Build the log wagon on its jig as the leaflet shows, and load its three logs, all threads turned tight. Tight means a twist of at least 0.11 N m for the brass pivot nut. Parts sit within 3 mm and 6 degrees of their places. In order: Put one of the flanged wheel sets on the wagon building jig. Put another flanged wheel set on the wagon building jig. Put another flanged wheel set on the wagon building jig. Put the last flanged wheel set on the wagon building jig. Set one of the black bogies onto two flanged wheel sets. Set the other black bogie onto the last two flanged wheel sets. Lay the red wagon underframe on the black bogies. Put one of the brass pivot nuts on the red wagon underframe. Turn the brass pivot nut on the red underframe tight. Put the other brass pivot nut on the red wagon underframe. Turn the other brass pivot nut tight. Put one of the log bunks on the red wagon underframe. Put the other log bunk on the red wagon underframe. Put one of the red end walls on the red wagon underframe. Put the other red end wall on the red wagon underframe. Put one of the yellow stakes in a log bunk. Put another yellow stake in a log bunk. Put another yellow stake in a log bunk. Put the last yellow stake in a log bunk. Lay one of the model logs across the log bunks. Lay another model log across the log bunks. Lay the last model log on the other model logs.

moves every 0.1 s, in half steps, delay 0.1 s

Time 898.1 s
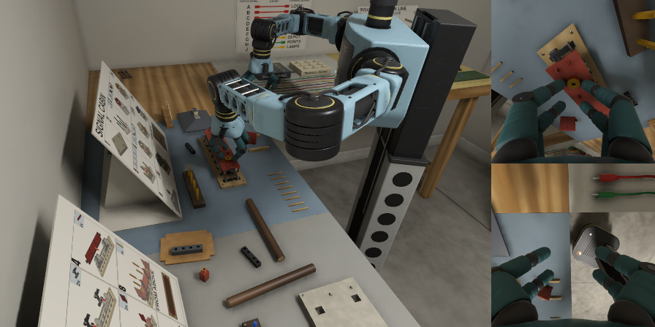C535 R518622534500600500595500532057t519463619i519536619m481536619r481464619e561573598 L493629448504597523401500516023t519519631i519481631m481481631r481519631e530565370

L485498495500352500500
L487498491500352500500
L489498488502354501500
L491500487502364501500e481494518
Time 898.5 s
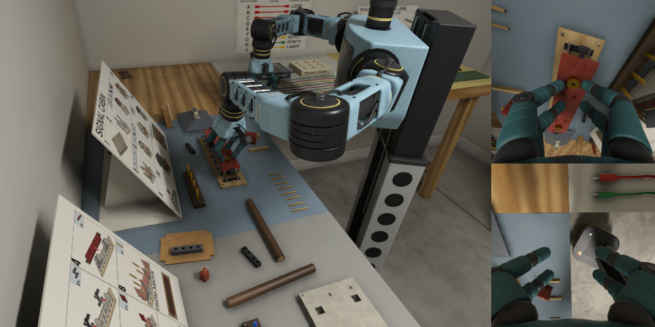C535 R518622534500600500595500532057t519463619i519536619m481536619r481464619e561573598 L490629447486597518421500438023t519519631i519481631m481481631r481519631e531564369

L496500486502378501500
L498502487499402502500
L501504490499424502500
L501502496500454500500
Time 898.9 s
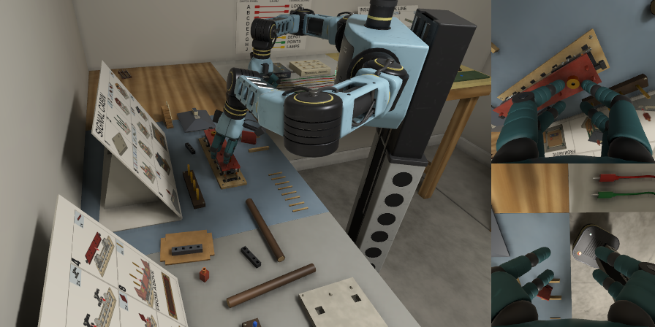C535 R518622534500600500595500532057t519463619i519536619m481536619r481464619e561573598 L488629445477597505480500402023t519519631i519481631m481481631r481519631e528564371

L503502497500476500500
L501500498
hold
hold
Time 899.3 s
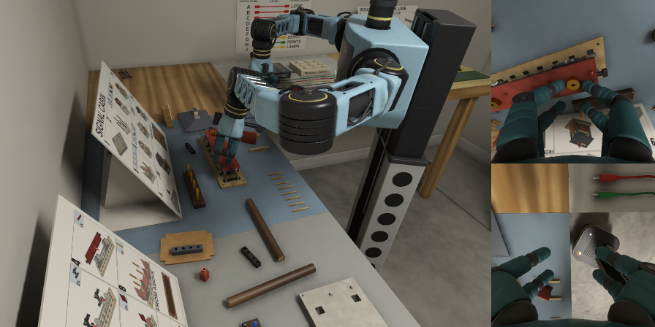C535 R518622534500600500595500532057t519463619i519536619m481536619r481464619e561573598 L488630444476597500500500400023t519519631i519481631m481481631r481519631e527564373

hold
L502502501t500496500i500504500m500505500r500496500
hold
Lt500496500i500504500r500496500
Lt500501500i500504500m500505500r500496500
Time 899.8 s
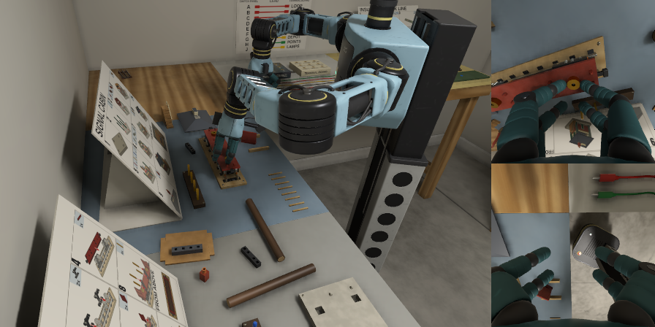C535 R519622534500600500595500532057t519463619i519536619m481536619r481464619e561573598 L488630444476597500500500400018t519517631i519483631m481484631r481516631e526564373

Lt500501500i500504500m500505500r500496500
Li500499500r500496500
Lm500505500r500496500
Lm500505500r500496500
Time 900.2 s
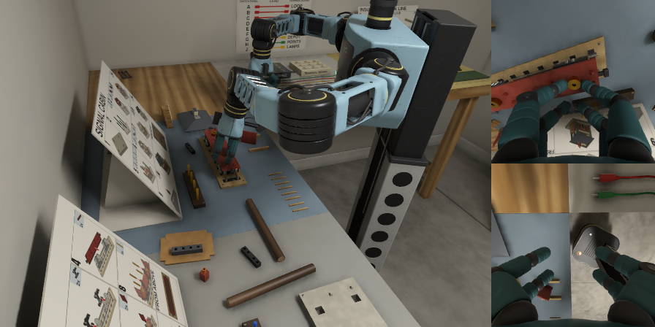C535 R519622535500600500595500532057t519463619i519536619m481536619r481464619e561573598 L488630444476597500500500400017t519518631i519485631m481489631r481512631e526564373

L501502498m500505500r500496500
Lm500505500r500496500
Lm500503500r500496500
Lt500498499i500504499m500504498r500496498
Lt500492497i500512495m500512493r500488493
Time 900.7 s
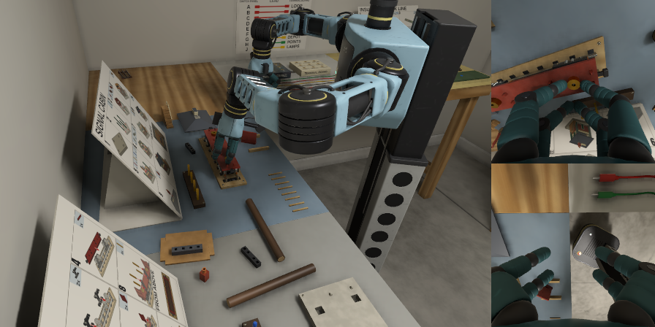C535 R519622534500600500595500532057t519463619i519536619m481536619r481464619e561573598 L488630444476597500500500400017t519517631i519484631m481494632r481508631e526564373

Lt500487495i500520491m500520488r500481489
L503502500500502500500t500486495i500521491m500521488r500480489
L502500501500512500500t500489496i500516493m500517490r500483491
L503500503500528500500t500488496i500518492m500519489r500481490
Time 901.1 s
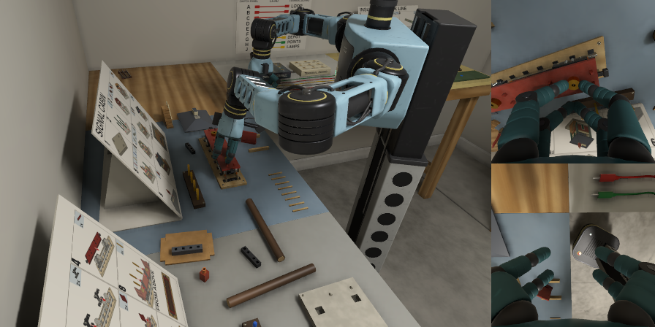C535 R518622534500600500595500532057t519463619i519536619m481536619r481464619e561573598 L488630444476597500499500400012t519515630i519486630m481496630r481506630e526564373

L503500505500554500500t500488495i500519491r500480489
L505500510502578501500t500490496i500516493m500516490r500483491
L506500511502604501500t500489496i500518492m500518489r500482490e520498483
L509500513502620501500t500488495i500519491m500520488r500481489
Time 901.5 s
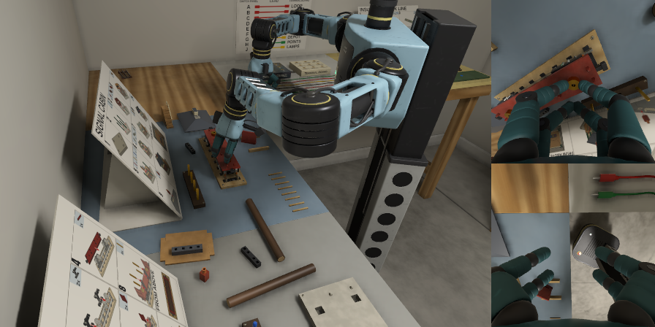C535 R518622534500600500595500532057t519463619i519536619m481536619r481464619e561573598 L489630445478597507469500405012t519515630i519486630m481496630r481506630e528564371

L512500513500632500500
L515500510500636500500
L516500509502638501500
L517500504503638500500
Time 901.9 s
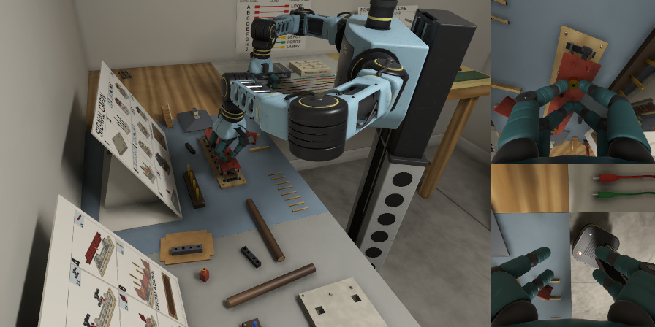C535 R518622534500600500595500532057t519463619i519536619m481536619r481464619e561573598 L490630448488597520414500449012t519514630i519486630m481496630r481506630e530564369

L519500503503638500500e491502508
L520500499503638500500e481498518
L520500496502638501500e479498519
L517500493502638501500e475500523
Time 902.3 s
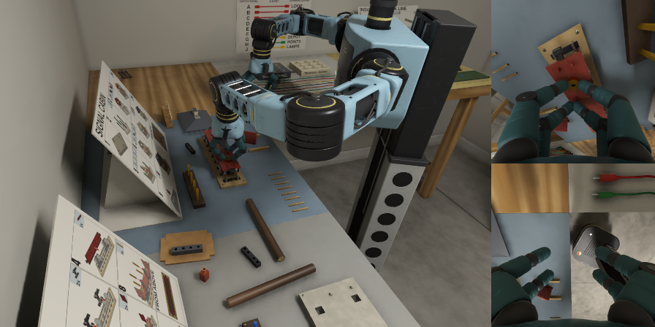C535 R518622534500600500595500532057t519463619i519536619m481536619r481464619e561573598 L494630448506597523403500522012t519514630i519486630m481496630r481506630e529565370

L516500490502638501500e471498530
L513500488500638500500
L512500486500638500500
L509500484500636500500
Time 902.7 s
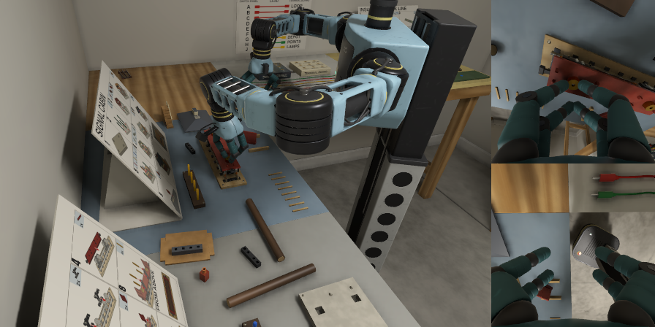C535 R519622534500600500595500532057t519463619i519536619m481536619r481464619e561573598 L496630446520597513445500584012t519514629i519486630m481496630r481506630e525565374

L505500485501616498500
L503500487501594498500
L502500491500576500500
L502500491500568500500
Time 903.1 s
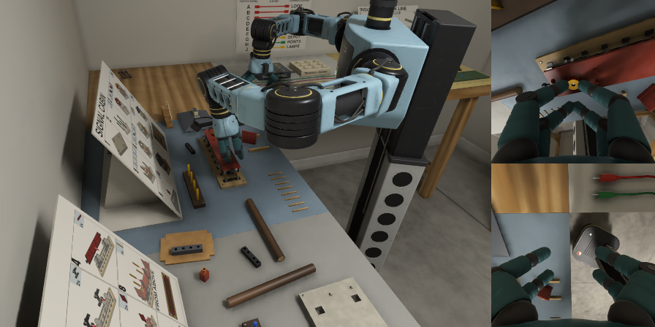C535 R518622534500600500595500532057t519463619i519536619m481536619r481464619e561573598 L497630444524597499505500600012t519514629i519486630m481496630r481506630e522565378

L499500492500566500500e487496518
L499502492500564500500
L498502493500564500500
L498502493500564500500
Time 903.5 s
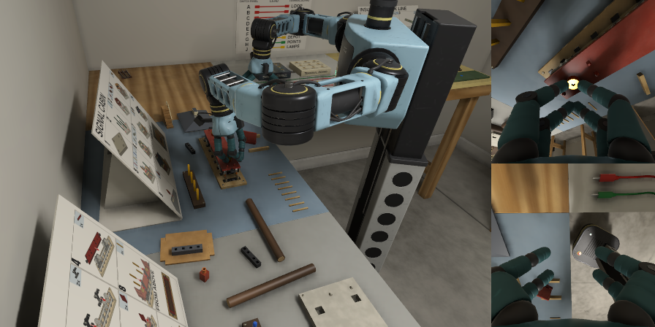C535 R519622534500600500595500532057t519463619i519536619m481536619r481464619e561573598 L496630442522597490541500591011t519514629i519486630m481496630r481506630e520564380

L498502493500564500500
L495502493500564500500
L495502493500564500500t500492498i500517493m500517491r500483491
L495502493500564500500t500497500i501511496m500511495r500489495e495490509
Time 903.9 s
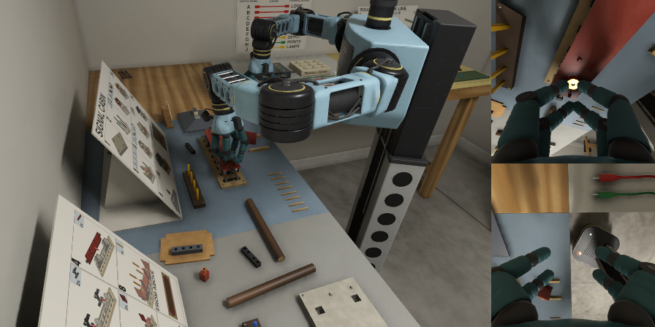C535 R518622534500600500595500532057t519463619i519536619m481536619r481464619e561573598 L496630441517597483571500571011t519513629i519486630m481496630r481506630e519564382

L495502496500564500500t500500501i501505499m500506498r500494498e495490509
L495502496500564500500
L495502496500564500500
L494502498500564500500t500497499i501508497m500508496r500492496
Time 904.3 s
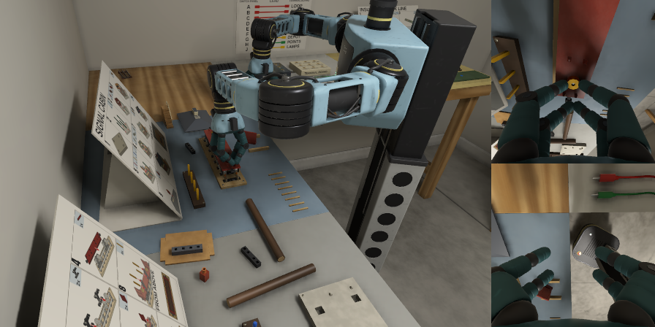C535 R518622534500600500595500532057t519463619i519536619m481536619r481464619e561573598 L494630440510597479591500542014t519515630i519485630m481495631r481507631e519563382

L494502498500566500500t499495498i501510496m500510495r500491495
L493502499500566500500t499494498i501511496m500511494r500489495
L493502499500566500500i501512495m500512494r500488494
L494502500500564500500t500493497i501513494m500513493r500487493
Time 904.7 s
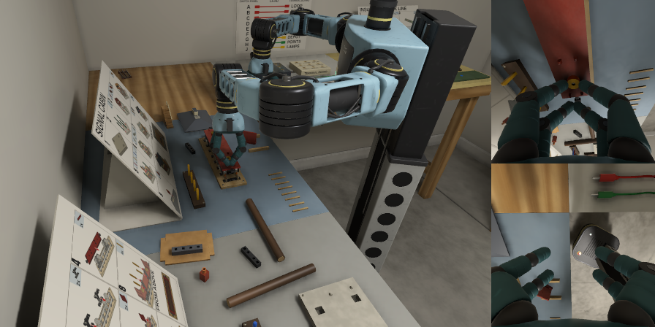C535 R519622534500600500595500532057t519463619i519536619m481536619r481464619e561573598 L493630440502597477600500507014t518515630i519486630m481495630r481507630e519563382

L495502503500564500500t500491497i501515494m500515492r500485493
L496500505500564500500i501516494m500516492r500484492
L496500505500564500500t500490497i501517493m500517491r500483492
L495502503500562500500t500490496i501518492m500518490r500482490
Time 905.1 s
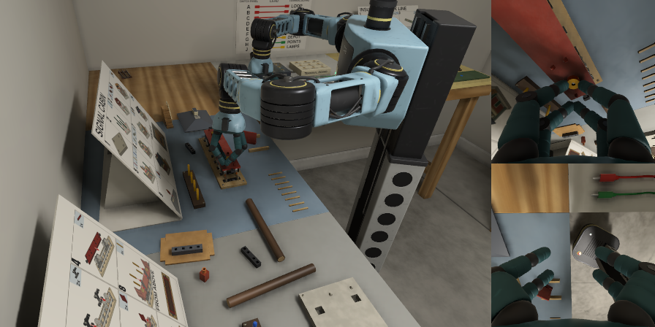C535 R518622534500600500595500532057t519463619i519536619m481536619r481464619e561573598 L491630440493597477596500471012t518514630i519486630m481496630r481506630e519563381

L496502502500554500500t500489496i501519492m500519489r500481490
L497502503500542500500e503496497
L499502502500526500500
Lt500493498i501513495m500514493r500486493
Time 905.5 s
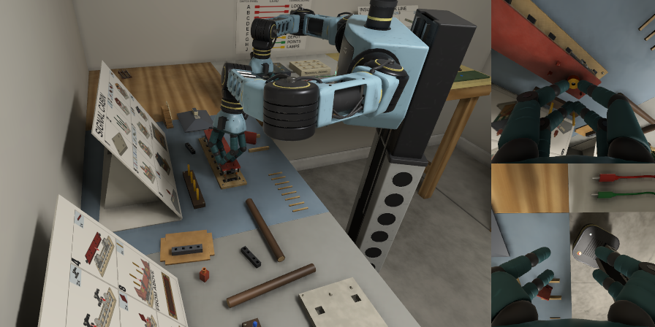C535 R519622534500600500595500532057t519463619i519536619m481536619r481464619e561573598 L490629441487597480584500445009t519513630i519488630m481496630r481506630e520562380

Lt500498500i500505498m500511495r500489495
Lt500497500i500506498m500513494r500487495
Lt500497499i500508497m500514493r500486494
Lt500496498i500509496m500516492r500485492
Lt500497499i500507497m500513493r500487493
Lt500502501i500500499m500502497r500497497
L504504498t500507502i500492502m500490500r500509500
